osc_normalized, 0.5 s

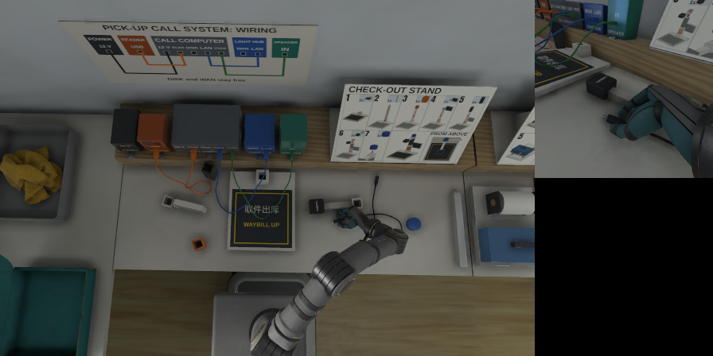R 421 -226 12, -12 58 -81, 98 20 0, 9, tips 13 24 104, 13 55 106, 5 36 62. Base. Camera 272 22 1314, 22 0 -98, 1 -100 0

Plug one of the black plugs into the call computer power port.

[-0.005, 0.000, 0.001, 0.000, 0.000, 0.000, 0.99, -0.001, 0.025, 0.000, 0.007, -0.039, -0.001, 0.000, 0.000, 0.000, 0.000, 0.000, 0.000]
